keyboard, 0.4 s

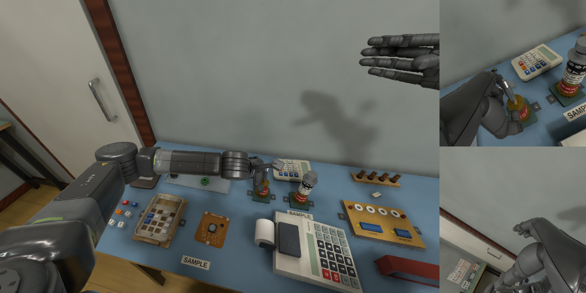R 263 63 283, -99 3 17, 17 1 99, 96, tips 15 -12 123, 21 106 124, 4 106 125, -13 107 122, -28 104 102. L 144 494 365, 36 93 -11, -28 -1 -96, 16, tips 17 -25 107, 18 -66 108, 6 -45 63, -10 -43 56, -22 -42 51. Camera 567, -1 65 76, 100 2 0

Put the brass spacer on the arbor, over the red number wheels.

L> d1 f9 x15 thumb -3 10 5 index -2 -9 6
